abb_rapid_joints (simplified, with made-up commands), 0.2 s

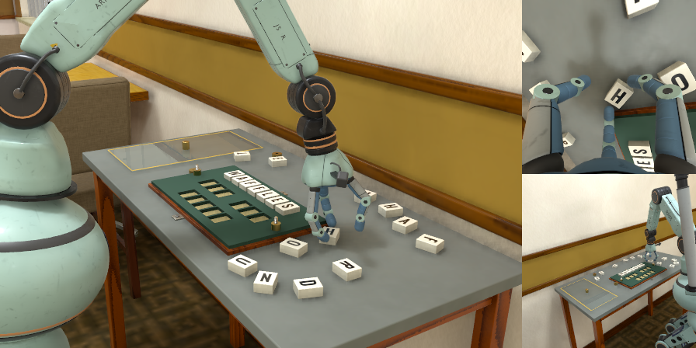R joints 36 33 110 -2 17 -151, 376 -333 33, 11 -21 -97, -45 86 -24, 61, tips 0 -38 147, 33 19 147, -33 19 147. Torso joints 240. Base. Camera -435 -941 498, 66 67 -34, 71 -71 0
MoveAbsJ [36.3,33.2,110.4,-2.4,16.5,-150.8], v10, fine, tool0;
g_MoveTo 60.7;
Set_thumb [0.0,-38.4,146.9];
Set_index [33.2,19.2,146.7];
Set_middle [-33.2,19.1,146.9];
Set_torso [239.7];
Set_base [0.0,0.0,0.0];

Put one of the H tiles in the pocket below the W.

MoveAbsJ [36.2,34.2,110.3,-2.6,15.6,-150.6], v40, fine, tool0;
g_MoveTo 45.3;
Set_thumb [0.0,-28.4,146.9];
Set_index [25.2,14.7,146.7];
Set_middle [-24.7,14.6,146.9];
Set_base [0.0,0.1,0.0];
